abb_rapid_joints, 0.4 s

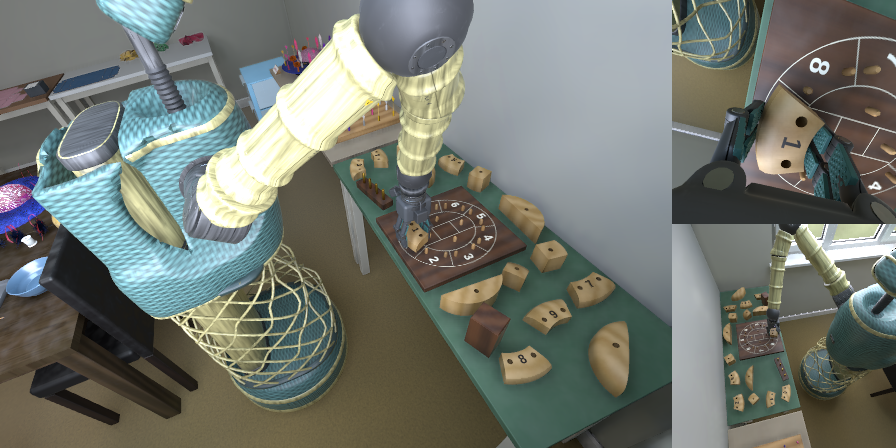R joints 140 28 15 134 -77 -32 -23, 529 -233 65, 0 0 -100, 100 1 0, 60. Torso joints 580. Base. Camera 197 -810 803, 14 69 -71, 93 -33 -15
MoveAbsJ [140.0,28.1,14.6,133.5,-76.8,-31.8,-22.6], vmax, fine, tool0;
g_MoveTo 59.9;
Set_torso [579.9];
Set_base [0.0,0.0,0.0];

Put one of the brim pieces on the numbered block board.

MoveAbsJ [138.0,26.1,13.6,133.7,-80.2,-28.9,-18.5], vmax, fine, tool0;
g_MoveTo 51.9;
